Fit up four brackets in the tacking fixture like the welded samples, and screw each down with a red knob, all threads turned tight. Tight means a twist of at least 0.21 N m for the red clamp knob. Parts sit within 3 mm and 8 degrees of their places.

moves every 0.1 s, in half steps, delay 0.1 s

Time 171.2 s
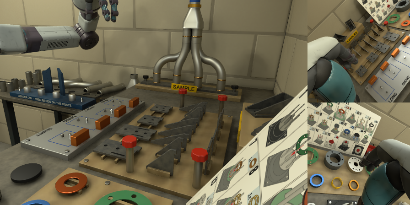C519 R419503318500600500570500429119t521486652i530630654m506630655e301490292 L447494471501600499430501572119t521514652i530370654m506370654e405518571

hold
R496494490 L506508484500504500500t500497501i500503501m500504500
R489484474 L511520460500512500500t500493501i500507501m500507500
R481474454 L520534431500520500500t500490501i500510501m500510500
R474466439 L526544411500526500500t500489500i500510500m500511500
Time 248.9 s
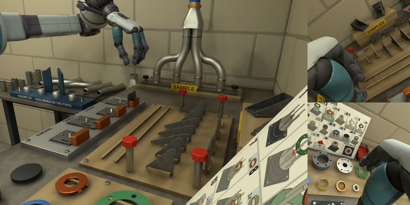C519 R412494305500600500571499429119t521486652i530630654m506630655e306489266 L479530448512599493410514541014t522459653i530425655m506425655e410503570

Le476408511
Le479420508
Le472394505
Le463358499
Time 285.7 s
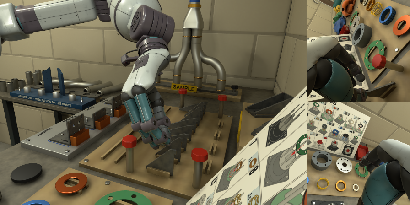C519 R412494305500600500570500429119t521486652i530630654m506630655e293483284 L502551348540588473542508590014t522459653i530425655m506425655e455483489

Le505532509
Le506542510
Le507546508
Re500500500 Le505546509
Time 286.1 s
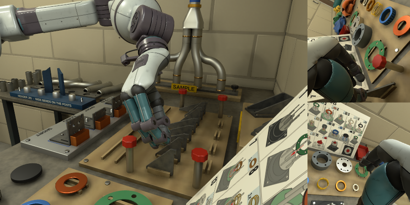C519 R412494305500600500570500429119t521486652i530630654m506630655e293483284 L502551348540588473542508590014t522459653i530425655m506425655e456488490

Le506542506
Re500498500 Le505542504
Le504544502
Le502542503
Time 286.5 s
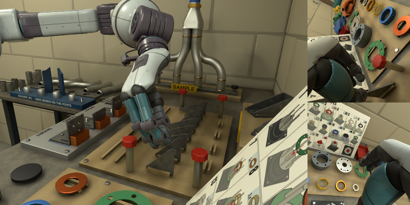C519 R412494305500600500570500429119t521486652i530630654m506630655e293483284 L502551348540588473542508590014t522459653i530425655m506425655e457497491

Le503546501
Le501536502
hold
hold
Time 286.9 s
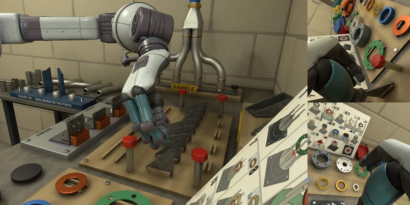C519 R412494305500600500570500429119t521486652i530630654m506630655e293484284 L502551348540588473542509590014t522459653i530425655m506425655e458506491

hold
hold
L500500500
L500504500
L500518500502502499500
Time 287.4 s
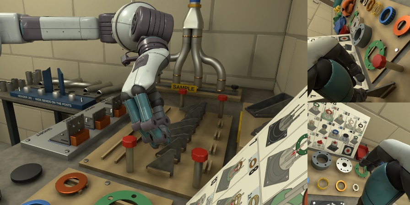C519 R412494305500600500570500429119t521486652i530630654m506630655e293483284 L502551348540588473542509590014t522459653i530425655m506425655e458506491

L501536502e501494497
L501548502e501488497
L500548500e501488497
L500540500e499488498
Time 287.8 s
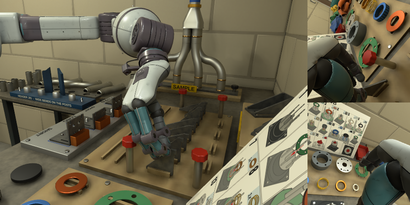C519 R412494305500600500570500429119t521486652i530630654m506630655e293483284 L502558348540588473543508590014t522459653i530425655m506425655e458505491

L500530500e498494501
L500512500e501496497
Le499502503
hold
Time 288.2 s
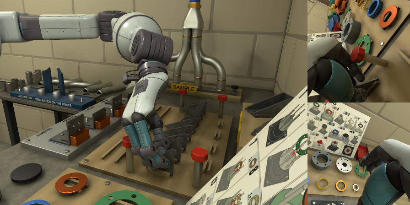C519 R412494305500600500570500429119t521486652i530630654m506630655e293483284 L502564348540588473543508590014t522459653i530425655m506425655e458504491

hold
L501500502498500501500t500499500i500502500m500503500
Lt500496500i500505500m500505500
Li500505500m500506500
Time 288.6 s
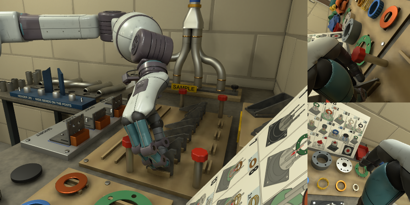C519 R412494305500600500570500429119t521486652i530630654m506630655e293483284 L502563348540587473543508590013t522459653i530426655m506426655e458504491

Lt500496500i500506500m500506500
Lt500496500i500506500m500506500
Li500506500
Lt499500500i500501499m500501499
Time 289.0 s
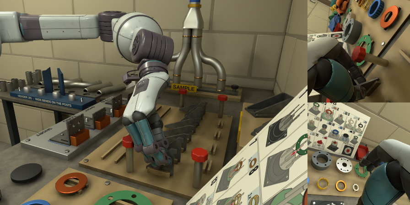C519 R412494305500600500570500429119t521486652i530630654m506630655e293483284 L502563348540587472543509590002t522455653i530432655m506433655e458504491

Lt501491497i499506497m500503498
L502500499t502481493i499511495m500505497
L502496499t503476490i499515494m500508496
L500484500
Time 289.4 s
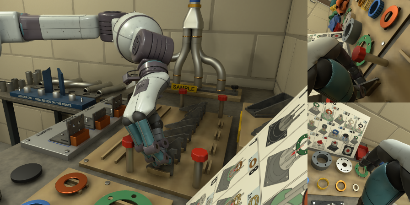C519 R412494305500600500570500429119t521486652i530630654m506630655e293483284 L503563348540587472543509590000t522453653i530434654m506434654e458504491

L499470503i499515494
L502458508t502478492m501508496
L506456513
L503472510
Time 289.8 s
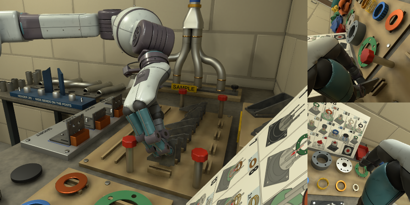C519 R412494305500600500570500429119t521486652i530630654m506630655e293483284 L503557349540587472543509590000t521453652i529434654m505434654e458502492

hold
L500500500
hold
L498494501
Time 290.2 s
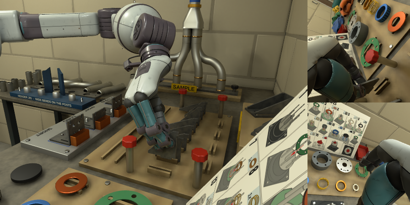C519 R412494305500600500570500429119t521486652i530630654m506630655e293483284 L503555350540587472543509590000t521453653i529434654m506434654e457501493

L488474507
L474454518
L445454536
L417468553
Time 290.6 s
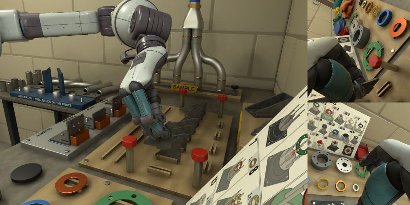C519 R412494305500600500570500429119t521486652i530630654m506630655e293483284 L500549353540587472543509590000t521453653i529434654m506434654e457499495

L402480562e479496581
L400482563e476502580
L400484563e475502574
L401482560503502501500e474502569
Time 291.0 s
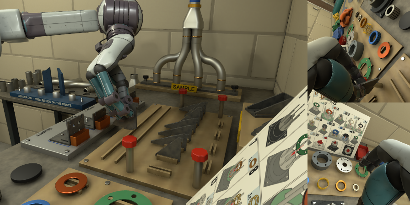C519 R412494305500600500570500429119t521486652i530630654m506630655e293483284 L480544365541587472543509590000t521453653i529434654m506434654e452497511

L399482561
L399482561
L400484563
L404490561
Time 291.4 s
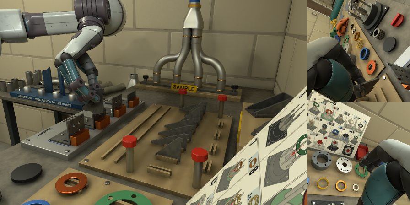C519 R412494305500600500570500429119t521486652i530630654m506630655e293483284 L460541377541587473544508590000t521453653i529434654m506434654e447497525

L412514556
L427542545
L456568527
L486578508
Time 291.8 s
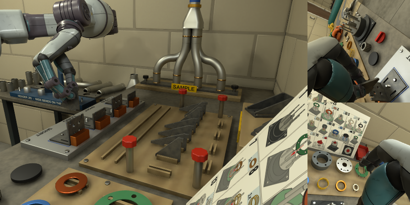C519 R412494305500600500570500429119t521486652i530630654m506630655e293483284 L443545387541587473544508590000t521453653i529434654m506434654e441500537

L506572499e505518497
L511554495e506514491
L508530498e504506495
Le502500496
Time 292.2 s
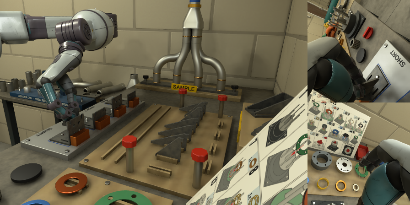C519 R413494305500600500570500429119t521486652i530630654m506630655e293484284 L444558387540588473544507590000t521453653i529434654m506434654e440504537

hold
hold
L502502499502500499500
L503506501
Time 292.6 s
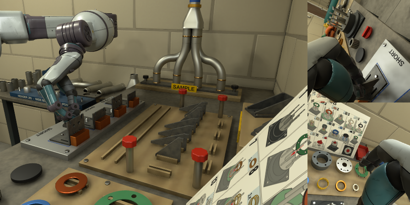C519 R412494305500600500570500429119t521486652i530630654m506630655e293483284 L444559387540588473544507590000t521453653i529434654m506434654e440504537

L503508501
L501506502
L499504498
L498502497
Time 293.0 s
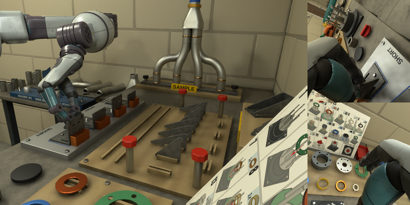C519 R412494305500600500570500429119t521486652i530630654m506630655e293483284 L444560387540588474544507590000t521453653i529434654m506434654e441504537

L498502497
L499502498
L501504502
L502504503
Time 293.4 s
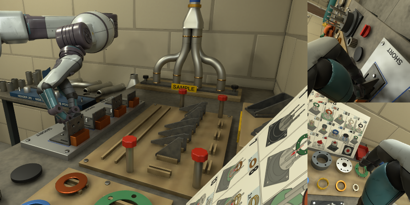C519 R412494305500600500570500429119t521486652i530630654m506630655e293483284 L444561387540588474544507590000t521453653i529434654m506434654e441504536

hold
L502502499
L501504497
hold
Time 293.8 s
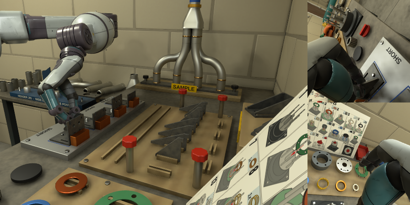C519 R412494305500600500570500429119t521486652i530630654m506630655e293483284 L444561387540588474544507590000t521453653i529434654m506434654e441504536

L500504500
L500506500
L500506500t501478491m501507497
hold
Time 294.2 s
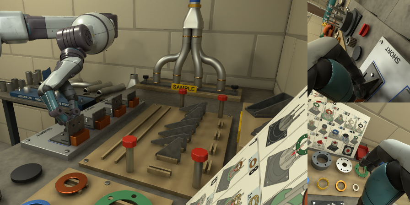C519 R412494305500600500570500429119t521486652i530630654m506630655e293483284 L444562387540588474544507590000t521453653i529434654m506434654e441504536

hold
Lt501489496i500508497m500504498
Lt501500500i500501500m499500500
Lt500501500i500499500
Lm500499500
Lt500500499i500499500m501499500
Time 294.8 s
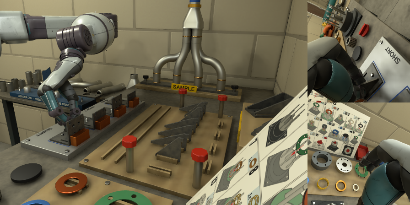C519 R412494305500600500570500429119t521486652i530630654m506630655e293483284 L444562387540588474544507590001t521455653i529433655m505433655e441504536

Lt500501500i500499500m501498500
Lt500504500i500495500m500494500
Lt500507501i500492500m500493500
Lt501505501i500494500
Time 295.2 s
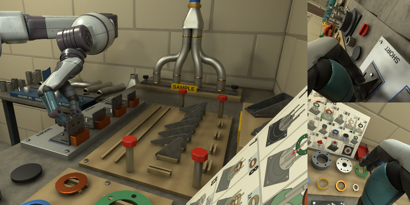C519 R412494305500600500570500429119t521486652i530630654m506630655e293483284 L444563387540588474544507590005t521456653i529431655m506430655e441504536

Lt501501500i501497500
L500486500
L500458500
L510432497t500499500
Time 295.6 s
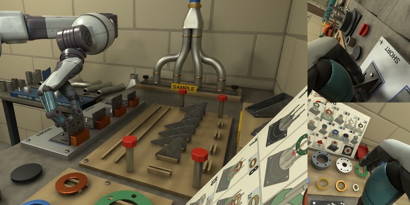C519 R412494305500600500570500429119t521486652i530630654m506630655e293483284 L444562387540588474544507590015t522460653i530425655m506425655e441504536

L523416491
L546426479e513484478
L574452467e520488467
L594486459
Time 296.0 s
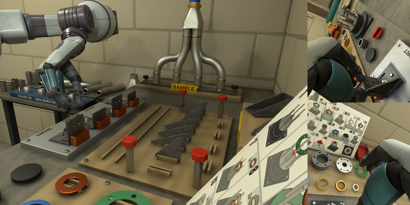C519 R412494305500600500570500429119t521486652i530630654m506630655e293483284 L449547385541587473544507590014t522459653i530425655m506425655e442501535

L604508456
L604522456
L604524456497498499500
L603524458e525504445
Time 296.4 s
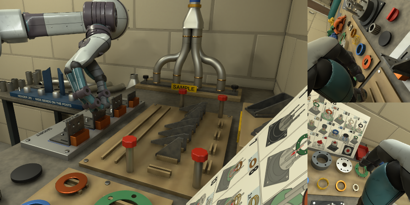C519 R412494305500600500570500429119t521486652i530630654m506630655e293483284 L469546377540588474544507590014t522459653i530425655m506425655e447498525

L605524457e525506441
L604526456e525506438
L604524456e522508433
L594532459
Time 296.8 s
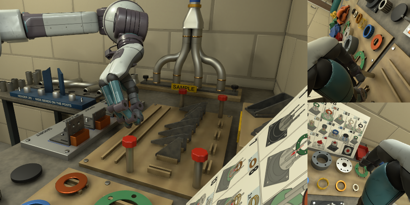C519 R412494305500600500570500429119t521486652i530630654m506630655e293483284 L490551368539588473543508590014t522459653i530425655m506425655e452499513

L581540465
L555548476
L529546490
L506536499
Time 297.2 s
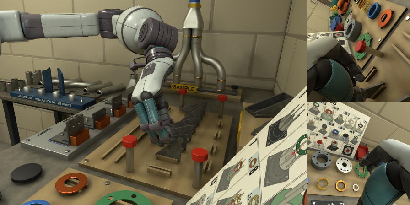C519 R412494305500600500570500429119t521486652i530630654m506630655e293483284 L507559360539588473543508590014t522459653i530425655m506425655e456502500

L498516501
hold
hold
hold
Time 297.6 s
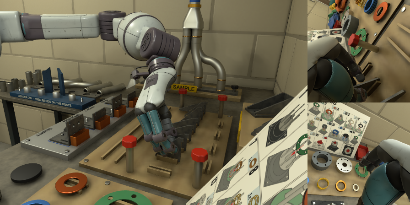C519 R412494305500600500570500429119t521486652i530630654m506630655e293483284 L508563360540588473543508590014t522459653i530425655m506425655e456503500

L500502500498500501500t500497500i500503500m500504500
Lt500496500i500505500m500506500
Lt500496500i500505500
Lt500496500i500505500m500506500
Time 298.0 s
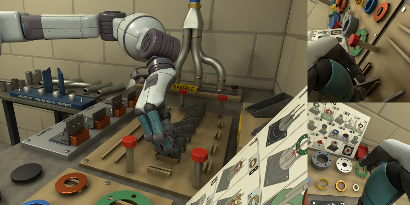C519 R412494305500600500570500429119t521486652i530630654m506630655e293483284 L508563360540588473543509590007t522456653i530428655m506429655e456503500

Lt500496500i500505500m500506500
Lt500496500i500506500
Lt500492497i500505498m500502498
Lt502483493i499509495m500504496
